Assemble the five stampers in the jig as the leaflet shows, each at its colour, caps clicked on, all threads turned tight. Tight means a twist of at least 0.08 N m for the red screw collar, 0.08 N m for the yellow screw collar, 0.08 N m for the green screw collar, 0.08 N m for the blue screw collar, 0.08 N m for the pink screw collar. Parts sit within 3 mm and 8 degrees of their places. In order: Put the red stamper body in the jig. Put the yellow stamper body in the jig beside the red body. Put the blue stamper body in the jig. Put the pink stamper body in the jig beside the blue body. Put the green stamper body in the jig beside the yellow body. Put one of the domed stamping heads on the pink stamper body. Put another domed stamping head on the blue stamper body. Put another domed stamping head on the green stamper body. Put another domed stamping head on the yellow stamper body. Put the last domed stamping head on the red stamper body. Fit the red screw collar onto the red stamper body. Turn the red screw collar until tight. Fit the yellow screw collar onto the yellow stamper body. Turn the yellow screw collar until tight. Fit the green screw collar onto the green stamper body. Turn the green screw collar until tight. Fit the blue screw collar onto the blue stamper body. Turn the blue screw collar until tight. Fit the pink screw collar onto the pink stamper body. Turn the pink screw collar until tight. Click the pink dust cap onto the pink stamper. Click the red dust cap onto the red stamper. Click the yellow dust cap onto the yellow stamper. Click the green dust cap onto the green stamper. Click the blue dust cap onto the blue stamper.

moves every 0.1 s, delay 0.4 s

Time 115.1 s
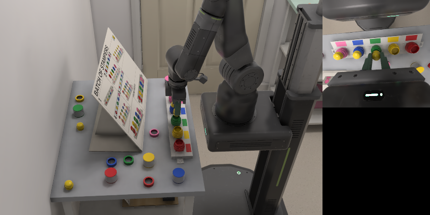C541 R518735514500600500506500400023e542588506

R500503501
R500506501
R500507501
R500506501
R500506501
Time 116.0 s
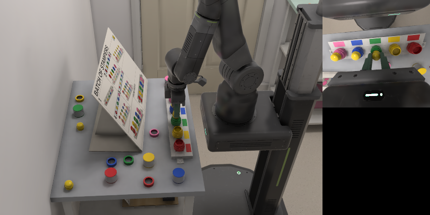C541 R517738514500600500506500400023e536590504

hold
hold
hold
R501500500
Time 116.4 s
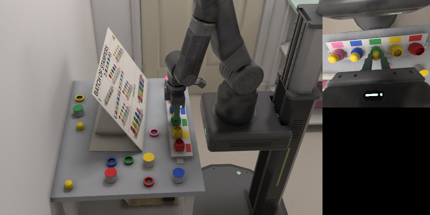C541 R517740514500600500506500400023e532591502

hold
hold
hold
R501500500500500500513
hold
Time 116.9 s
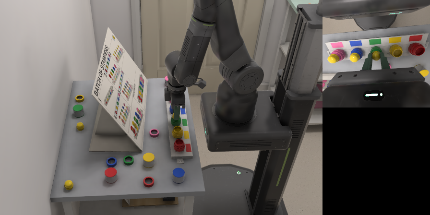C541 R517741514500600500506500400023e532591502

hold
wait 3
R499494499500500500507
R497484496
R490478487
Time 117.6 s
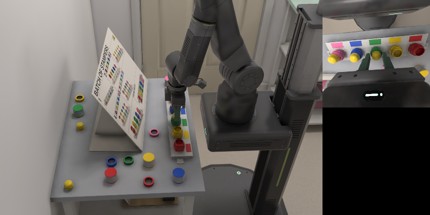C541 R517741514500600500506500400036e532591502

R480479474500501501500
R470484462500502500500
R464489455500502500500
R462493452499502500500
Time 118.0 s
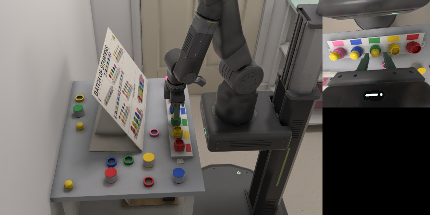C541 R516736513500600500506500400043e537589504

R462495451499502500500
R461497452500502500500
R461498452500502501500
R460498453
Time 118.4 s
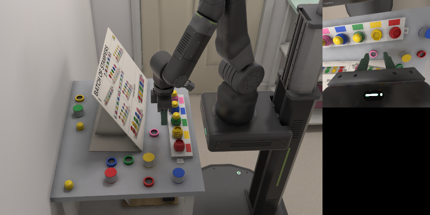C541 R503730496500600501504501400043e544588501

R459499454499501501500
R457501457
R455502459
R452504464
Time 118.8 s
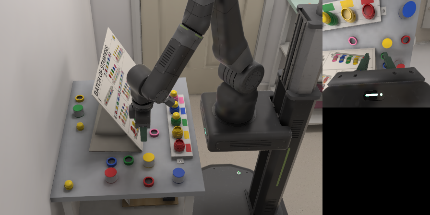C541 R487729475499600501501501400043e536592491

R448507470499499500500
R445509475499498500500
R444511479500497500500
R447513482500497500500
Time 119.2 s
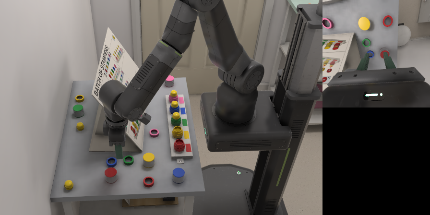C541 R468729456499600501500501400043e526600481

R451516485499497500500
R461518488
R474518492500499501500
R487513497500499501500
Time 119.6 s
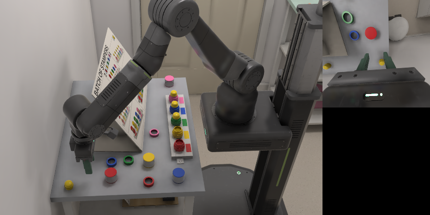C541 R444734445500600501503501400043e511613473

R496506500
hold
hold
hold
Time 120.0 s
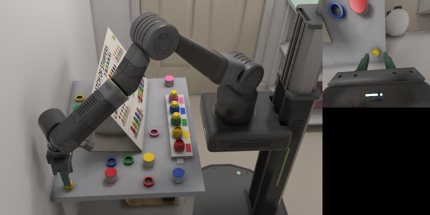C541 R429742440500600501506501400043e499627468

hold
R501498501
hold
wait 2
R501507501
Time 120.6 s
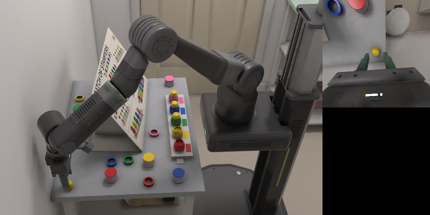C541 R429743440500600500506500400043e498629467

R501515502
R500516502
R500512501
R501507501
R501503501500500500475
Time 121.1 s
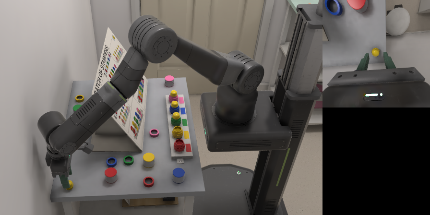C541 R429745440500600500506500400043e498629467

R501501501
hold
hold
hold
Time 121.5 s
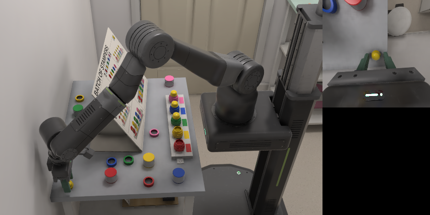C541 R429750441500600500506500400043e496632466

hold
hold
hold
R501497501
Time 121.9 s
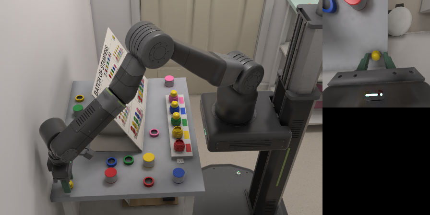C541 R429750441500600500506500400042e496633466

R504487502
R510477503
R524473507500501501500
R539475513500502501500
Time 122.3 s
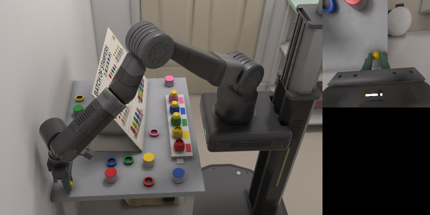C541 R429750441500600500506500400023e496633466

R551478517500503500500
R557482519500503500500
R559485521500502500500
R559487524500502500500
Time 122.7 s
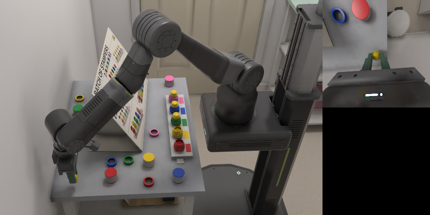C541 R436741443499600500505500400023e501625468

R557490528
R554492533
R551494538500499499500
R550494540
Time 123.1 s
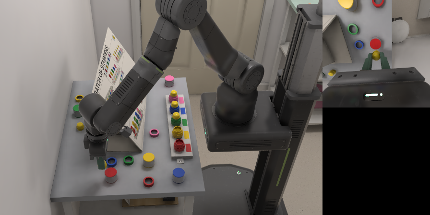C541 R459734451498600500502500400023e516609474

R549495541500499499500
R549496542501498499500
R549498542501498499500
R548499542500498499500
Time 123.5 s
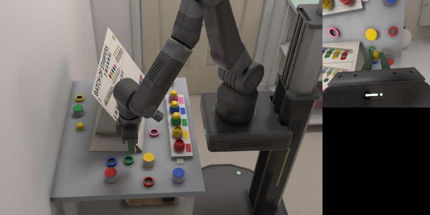C541 R482731466499600500502500400023e530597483

R545502539
R540506535500499500500
R530511526501499500500
R519513516501499499500
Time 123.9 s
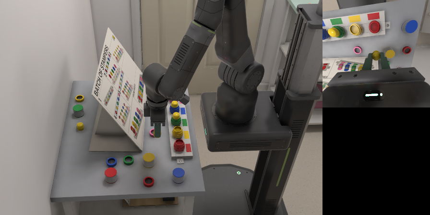C541 R503730483499600500504500400023e542590493

R508510507
hold
hold
hold
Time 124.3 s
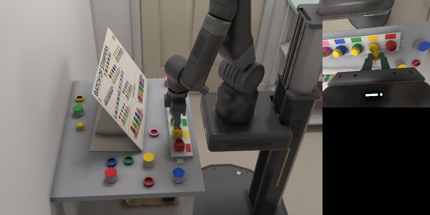C541 R518733497499600500506500400023e548587499

hold
hold
R499501500
hold
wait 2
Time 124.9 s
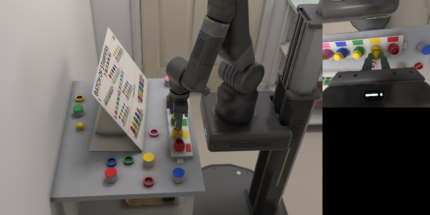C541 R519735498500600500506500400023e545588497

R500503501
R500506501
R500507501
R500506501
R501505501
